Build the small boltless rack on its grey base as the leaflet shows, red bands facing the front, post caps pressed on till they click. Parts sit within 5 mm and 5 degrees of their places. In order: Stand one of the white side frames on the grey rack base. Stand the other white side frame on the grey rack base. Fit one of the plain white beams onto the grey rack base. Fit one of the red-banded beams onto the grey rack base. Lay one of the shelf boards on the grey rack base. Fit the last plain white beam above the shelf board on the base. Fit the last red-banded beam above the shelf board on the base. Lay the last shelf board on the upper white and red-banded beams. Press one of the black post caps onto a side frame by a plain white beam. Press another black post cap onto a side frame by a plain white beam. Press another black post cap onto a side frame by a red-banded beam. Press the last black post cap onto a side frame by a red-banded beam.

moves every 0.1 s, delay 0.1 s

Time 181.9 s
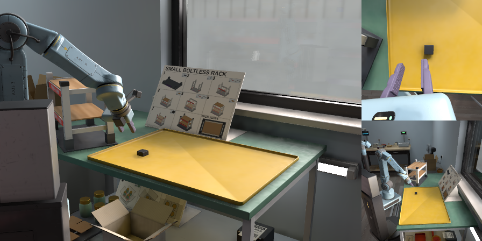C516 R461602583530583547589494454037e386511538

R514519490503511503500
R509512494502507502500
R504506497
R501503499500501500500
R500501500
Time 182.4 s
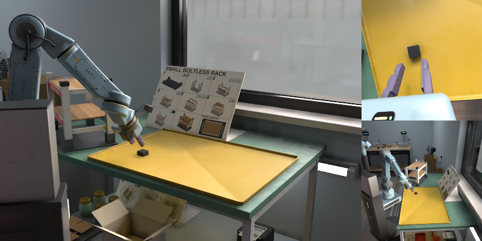C516 R467610579534582546581499442037e392512542

hold
hold
R501504503
R503509506
R505514509
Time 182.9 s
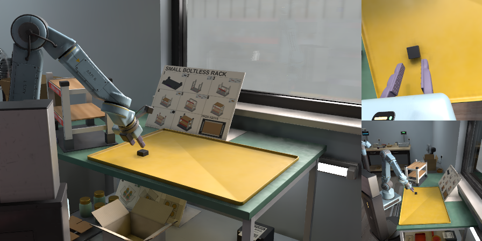C516 R467611580534582546581499442037e393512543

R506516510501500500500
R506516509
R506514508
R504510506
R503506504
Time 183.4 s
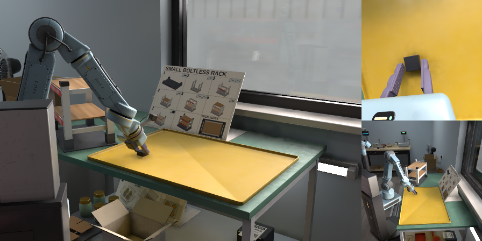C516 R471619585534582547581500442037e403515551

R501503501
hold
hold
R500500500500500500483
hold
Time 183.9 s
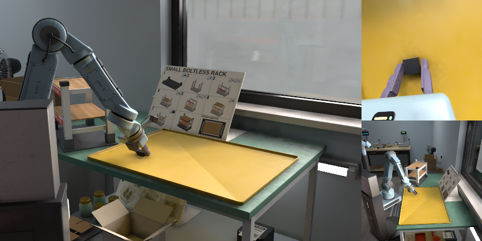C516 R471620586534582547581500442036e404515551

hold
hold
hold
hold
hold
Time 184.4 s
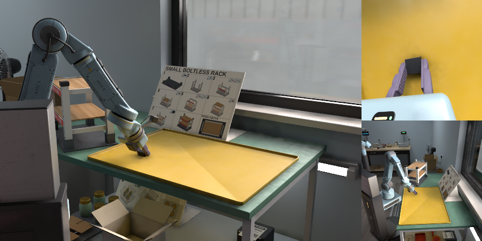C516 R471620586534582547581500442029e404515551

hold
R500497500
R500492500
R499483501
R498474502500498500500
R494465505499495500500
